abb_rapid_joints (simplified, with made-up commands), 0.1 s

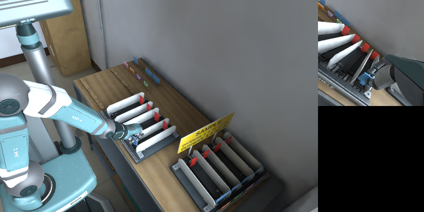R joints -91 6 142 -11 3, 36 429 112, -4 10 -99, 3 99 10, 0, tips 14 39 124, 23 52 125, 6 53 125. Torso joints 589. Base. Camera 549 129 948, -54 45 -72, 58 81 7
MoveAbsJ [-90.9,6.1,141.6,-10.7,3.3], v10, fine, tool0;
g_MoveTo 0.0;
Set_thumb [13.8,39.3,123.8];
Set_index [23.0,51.6,125.0];
Set_middle [6.0,53.3,124.9];
Set_torso [589.2];
Set_base [0.0,0.0,0.0];

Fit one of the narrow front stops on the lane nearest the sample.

MoveAbsJ [-90.7,6.7,141.8,-11.7,4.6], v40, fine, tool0;
Set_thumb [15.3,52.3,118.8];
Set_index [21.3,44.3,122.0];
Set_middle [5.6,47.7,121.7];
Set_base [0.1,0.0,0.0];
